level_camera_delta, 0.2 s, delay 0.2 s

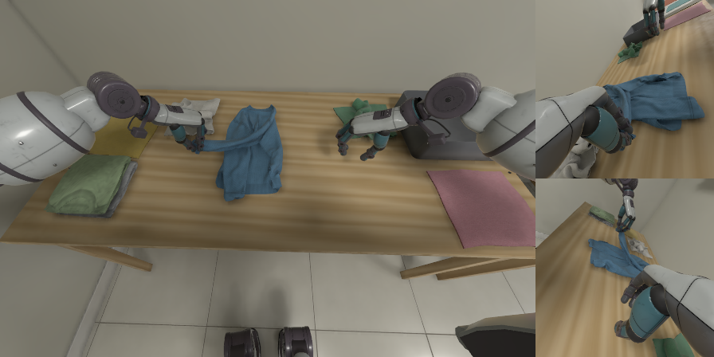R 269 480 404, 0 100 1, -90 -1 43, 40, tips 21 28 153, 30 88 154, 5 89 154. L -232 497 447, 0 100 0, -80 0 -60, 0, tips 20 -46 154, 32 -62 155, 6 -61 155. Base. Head -5 57. Camera 1386, 0 84 54, 100 0 0

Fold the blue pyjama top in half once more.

R500500500500500500499t500500500m500500500 L523482496500502500500t505469488i497520491m501510494 B500500500 E501500
